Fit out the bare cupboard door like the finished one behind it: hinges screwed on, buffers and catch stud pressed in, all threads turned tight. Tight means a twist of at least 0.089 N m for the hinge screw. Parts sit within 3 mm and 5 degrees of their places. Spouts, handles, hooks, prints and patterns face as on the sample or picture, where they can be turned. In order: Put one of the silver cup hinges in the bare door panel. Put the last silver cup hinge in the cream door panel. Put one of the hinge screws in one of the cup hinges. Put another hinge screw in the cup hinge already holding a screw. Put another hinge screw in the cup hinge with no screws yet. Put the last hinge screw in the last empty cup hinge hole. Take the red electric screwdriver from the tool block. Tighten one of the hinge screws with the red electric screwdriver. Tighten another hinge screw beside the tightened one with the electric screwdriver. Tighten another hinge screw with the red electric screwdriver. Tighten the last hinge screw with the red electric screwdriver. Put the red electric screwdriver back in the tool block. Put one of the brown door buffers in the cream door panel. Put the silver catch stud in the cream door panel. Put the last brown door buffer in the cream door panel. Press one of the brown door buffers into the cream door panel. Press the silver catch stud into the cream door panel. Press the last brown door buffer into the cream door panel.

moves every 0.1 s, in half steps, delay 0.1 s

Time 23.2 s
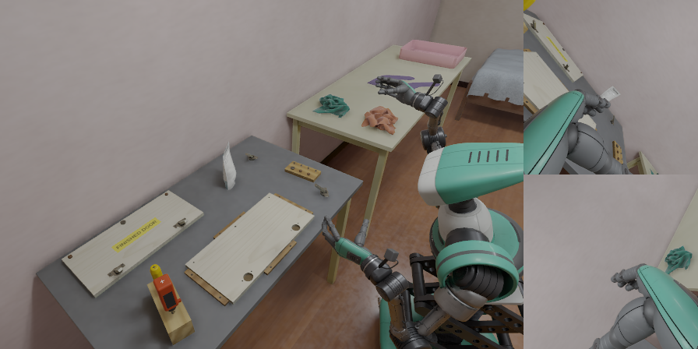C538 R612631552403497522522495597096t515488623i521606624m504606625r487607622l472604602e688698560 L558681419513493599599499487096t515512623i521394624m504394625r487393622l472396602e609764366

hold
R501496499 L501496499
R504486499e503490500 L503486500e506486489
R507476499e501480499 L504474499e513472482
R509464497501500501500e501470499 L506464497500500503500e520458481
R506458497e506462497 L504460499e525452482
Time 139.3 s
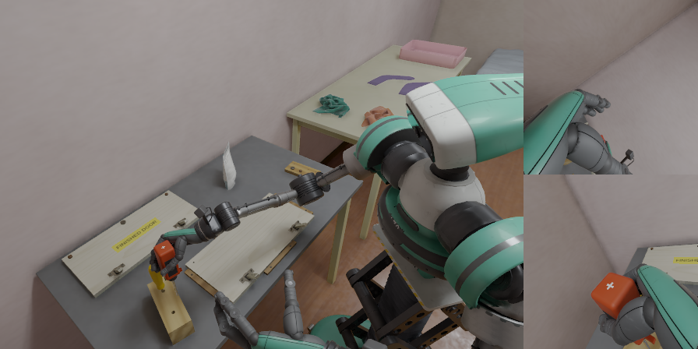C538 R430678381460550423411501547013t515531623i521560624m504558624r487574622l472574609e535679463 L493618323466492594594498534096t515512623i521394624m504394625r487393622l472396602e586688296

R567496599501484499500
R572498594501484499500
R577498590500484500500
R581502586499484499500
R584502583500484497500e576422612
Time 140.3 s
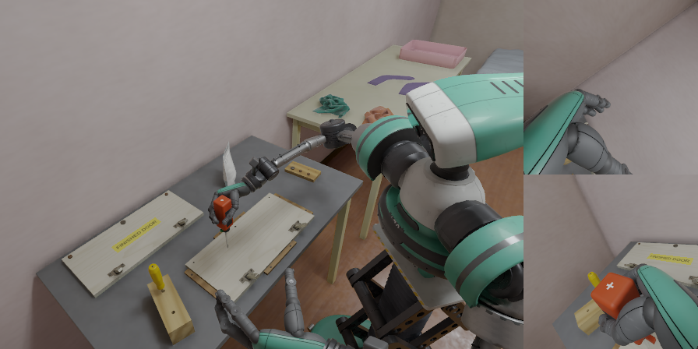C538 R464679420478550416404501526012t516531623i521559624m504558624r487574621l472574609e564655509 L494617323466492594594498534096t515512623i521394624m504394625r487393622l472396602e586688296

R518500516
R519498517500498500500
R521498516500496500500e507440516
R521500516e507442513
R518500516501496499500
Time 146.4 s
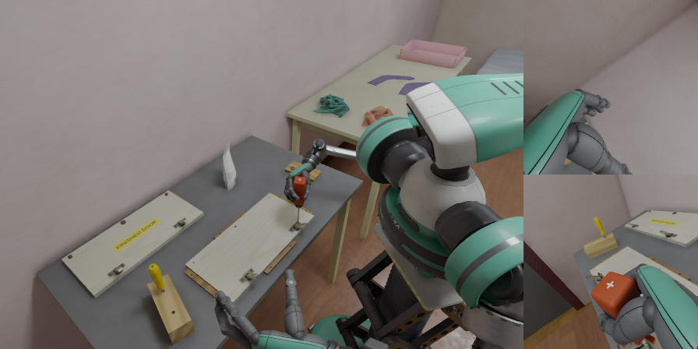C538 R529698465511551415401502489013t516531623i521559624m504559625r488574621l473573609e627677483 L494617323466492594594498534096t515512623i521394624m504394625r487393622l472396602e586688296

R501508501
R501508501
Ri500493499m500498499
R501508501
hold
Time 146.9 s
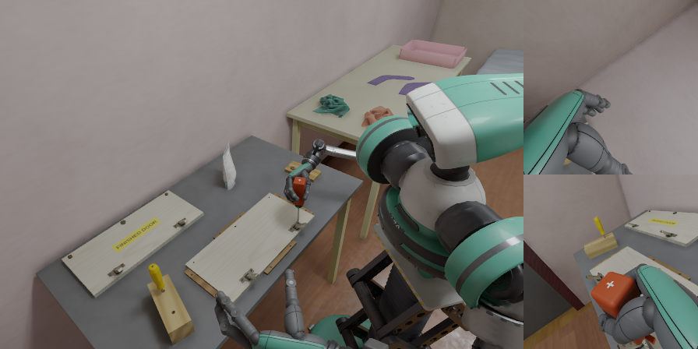C538 R529699465511551415401502489014t516531623i521560625m504559626r488574621l473573609e627678483 L494617323466492594594498534096t515512623i521394624m504394625r487393622l472396602e586688296

R501508501
hold
R501508501
hold
R501508501
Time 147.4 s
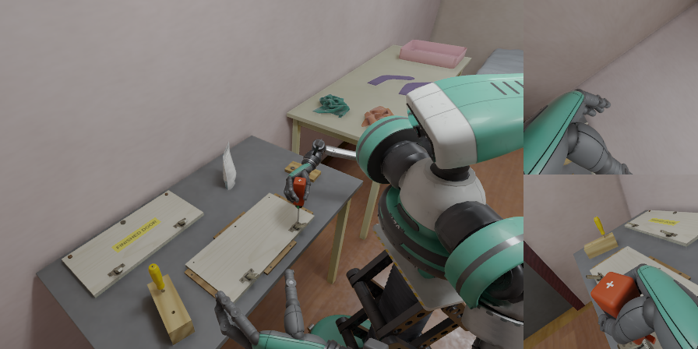C538 R529699465511551415401502489014t516531623i522561625m504559625r488574621l473573609e627678483 L494617323466492594594498534096t515512623i521394624m504394625r487393622l472396602e586688296

hold
R501508501
hold
R501508501
hold
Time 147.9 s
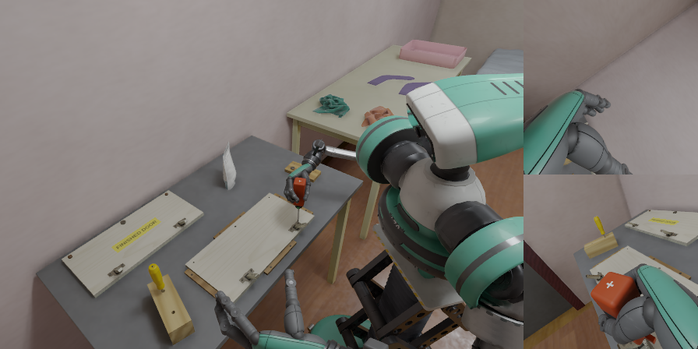C538 R529699465511551415401502489014t516531623i522561625m504559625r488574621l473573609e627678483 L494617323466492594594498534096t515512623i521394624m504394625r487393622l472396602e586688296

hold
R500510503
hold
hold
hold
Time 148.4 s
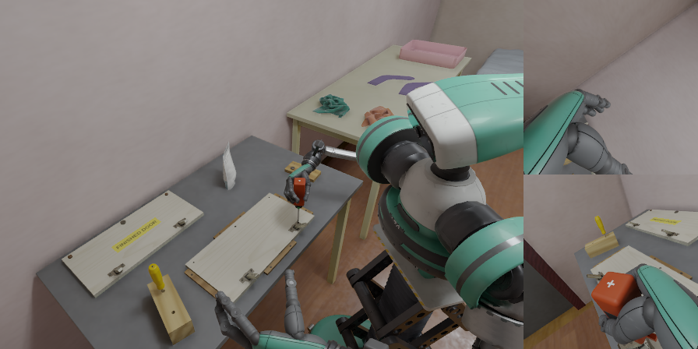C538 R530700465512551415401502487014t514531623i522560625m504559625r488574621l473573609e626678483 L494617323466492594594498534096t515512623i521394624m504394625r487393622l472396602e586688296

Rt502513496l499499500
hold
hold
R500502503500502500500
R500498503500500500500
R500498503500496500500
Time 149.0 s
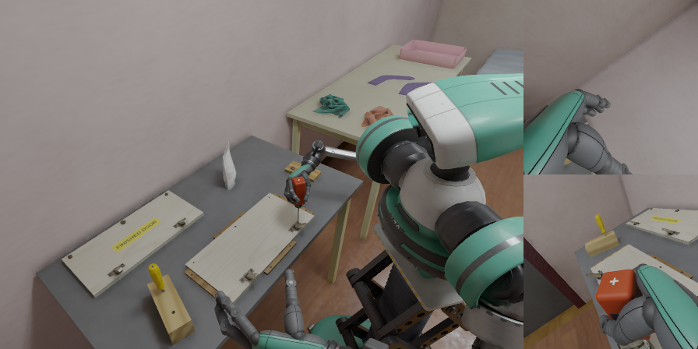C538 R530700465513551415401503487013t514530623i522558624m504558625r487572620l473574609e626678484 L494617323466492594594498534096t515512623i521394624m504394625r487393622l472396602e586688296

R503496503500490500500t503513497l499499500
R503496503500486500500
R504496502500484500500
R503496500
R501494501503496500500
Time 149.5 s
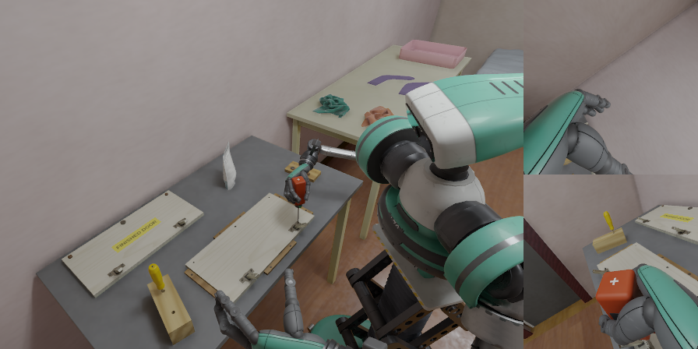C538 R531700466522550416403503476013t514530623i521558624m504558625r487573620l472574609e622678487 L493617323466492594594498534096t515512623i521394624m504394625r487393622l472396602e586688296

R500490500
R500488500
hold
hold
hold
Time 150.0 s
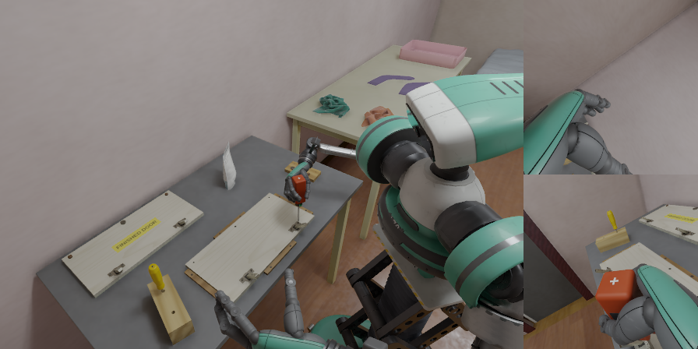C538 R531698466523551417403503475013t515530623i521558624m504558625r487572620l472573609e622677488 L493617323466492594594498534096t515512623i521394624m504394625r487393622l472396602e586688296

R500488497500504500500
R497480494501510501500
R492478488501520501500t503513497r501499500l500498500
R485484481501528501500
R478488477501534501500
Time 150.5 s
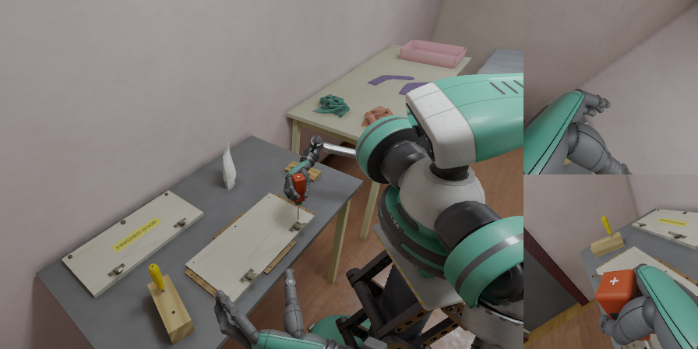C538 R528695463512551415401502488013t515530623i521558624m504558625r488572620l472573609e626677484 L493617323466492594594498534096t515512623i521394624m504394625r487393622l472396602e586688296

R475490474503536503500
R475492474503538503500e535498458
R478494474503538503500e534496457
R481500477501536501500e532496456
R485506481500532503500e529498456
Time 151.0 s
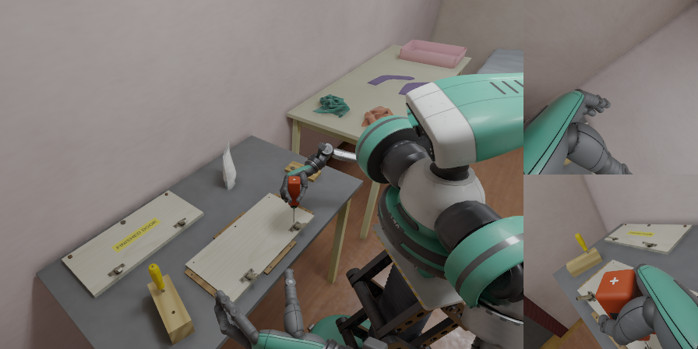C538 R521694457483553417402501521013t515530623i521558624m504558625r488572620l472573609e635678473 L493617323466492594594498534096t515512623i521394624m504394625r487393622l472396602e586688296

R492508488500526503500
R497512494501516501500
R499506499503508500500
hold
R501500501
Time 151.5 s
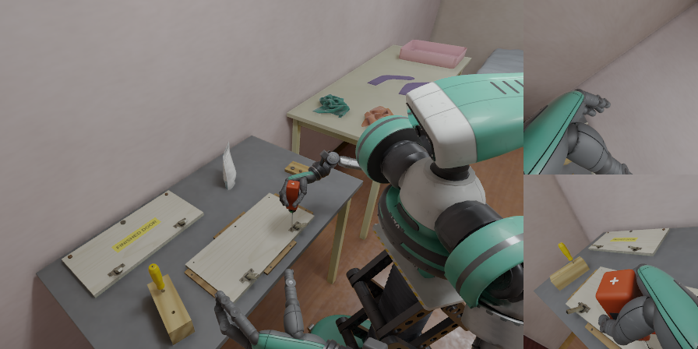C538 R519696455471553420406499534013t515530623i521558624m504558625r488572620l472573609e638677467 L493617323466492594594498534096t515512623i521394624m504394625r487393622l472396602e586688296

hold
Ri499494497l501498499
hold
hold
R500502497
